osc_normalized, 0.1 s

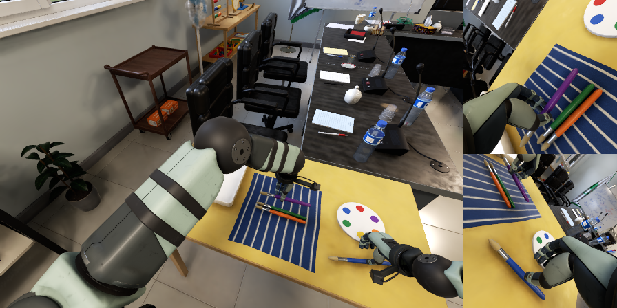R 461 -252 57, 0 -1 -100, 96 29 0, 28, tips 13 19 105, 17 59 106, 4 60 105, -10 60 102. L 560 6 56, -38 0 -93, -93 0 38, 10, tips 13 -28 104, 17 -51 105, 3 -50 105, -11 -48 102. Base. Camera 131 28 663, 65 26 -71, 37 -93 0

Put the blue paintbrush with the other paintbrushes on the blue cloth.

[0.000, -0.004, -0.009, 0.000, 0.000, 0.000, 0.30, 0.000, 0.000, 0.000, 0.000, 0.000, 0.000, 0.000, 0.000, 0.000, 0.000, 0.000, 0.000, -0.001, 0.002, -0.006, -0.006, -0.002, -0.014, 1.00, 0.000, 0.000, 0.000, 0.000, 0.000, 0.000, 0.000, 0.000, 0.000, 0.000, 0.000, 0.000, 0.000, 0.000, 0.000]
